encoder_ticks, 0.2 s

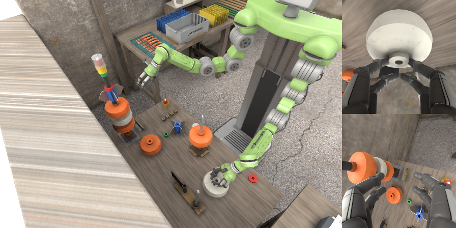R joints 29 10 67 49 144 112 -80, 620 -491 386, 50 -27 -83, -86 -32 -41, 62, tips 18 -39 146, 18 39 146, -18 39 147, -18 -39 147. L joints 9 -3 46 50 45 -78 -112, 646 198 123, 51 -28 -81, 49 87 1, 36, tips 19 25 146, 18 -27 146, -18 -11 142, -18 11 143. Torso joints 625. Base. Camera 1052 405 1235, -36 -52 -77, -78 62 -6
2375,2166,2813,2600,3683,3319,1139,62,18,-39,146,18,39,146,-18,39,147,-18,-39,147,2155,2017,2575,2616,2566,1163,779,36,19,25,146,18,-27,146,-18,-11,142,-18,11,143,625,0,0,2048

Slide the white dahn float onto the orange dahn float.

2375,2165,2813,2601,3684,3319,1138,62,18,-39,146,18,39,146,-18,39,147,-18,-40,147,2115,1926,2696,2697,2539,1072,944,21,19,14,143,18,-11,142,-18,-11,143,-18,11,142,625,0,0,2048
